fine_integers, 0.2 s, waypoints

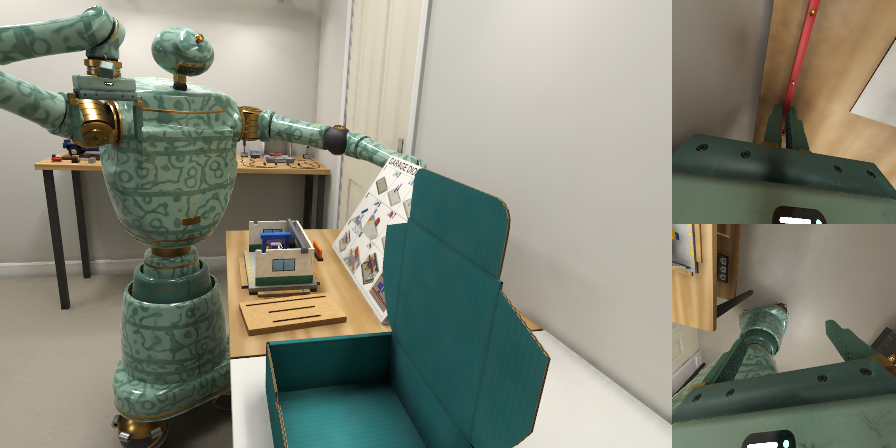R 340 -268 296, 0 0 -100, 0 -100 0, 110. L 675 458 16, 11 18 -98, -48 -85 -21, 7. Base. Camera 1355 -579 410, -67 68 -29, 70 71 6
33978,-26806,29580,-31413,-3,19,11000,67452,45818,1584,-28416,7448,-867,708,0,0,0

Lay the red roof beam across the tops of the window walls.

33977,-26786,29588,-31414,-3,10,11000,67415,45786,4111,-28415,7449,-859,605,5,-6,-3
